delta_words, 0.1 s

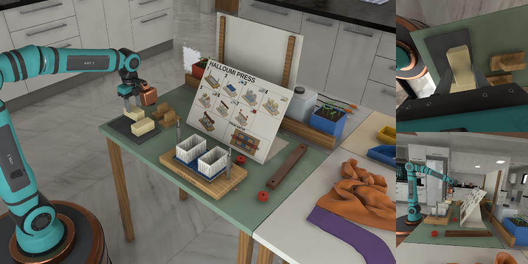R -284 828 1331, 0 100 0, 66 0 75, 45. Camera 913, 0 59 81, 100 0 0

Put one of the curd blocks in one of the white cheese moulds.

R right 25 up 64 near 27 ccw 8 close 6
